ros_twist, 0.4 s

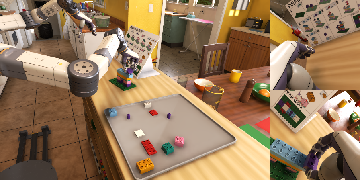R 656 -319 117, 1 0 -100, 99 -11 1, 27, tips 15 24 124, 24 66 125, 6 66 125, -10 42 56, -22 42 51. L 624 32 248, 0 0 -100, -100 0 0, 96, tips 15 12 123, 21 -106 124, 4 -106 125, -13 -107 122, -28 -104 102. Camera 29 -944 495, 64 59 -50, 69 -72 4

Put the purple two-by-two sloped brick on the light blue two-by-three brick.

right_twist: {linear: {x: 0.008, y: 0.004, z: -0.012}, angular: {x: 0.04, y: 0.01, z: 0.00}}
right_gripper: {position: 0.012}
right_thumb: {thumb_x: 0.000, thumb_y: 0.000, thumb_z: 0.000}
right_index: {index_x: 0.000, index_y: 0.000, index_z: 0.000}
right_middle: {middle_x: 0.000, middle_y: 0.000, middle_z: 0.000}
right_ring: {ring_x: 0.000, ring_y: 0.000, ring_z: 0.000}
right_little: {little_x: 0.000, little_y: 0.000, little_z: 0.000}
left_twist: {linear: {x: 0.000, y: 0.000, z: 0.000}, angular: {x: 0.00, y: 0.00, z: 0.00}}
left_gripper: {position: 0.096}
left_thumb: {thumb_x: 0.000, thumb_y: 0.000, thumb_z: 0.000}
left_index: {index_x: 0.000, index_y: 0.000, index_z: 0.000}
left_middle: {middle_x: 0.000, middle_y: 0.000, middle_z: 0.000}
left_ring: {ring_x: 0.000, ring_y: 0.000, ring_z: 0.000}
left_little: {little_x: 0.000, little_y: 0.000, little_z: 0.000}
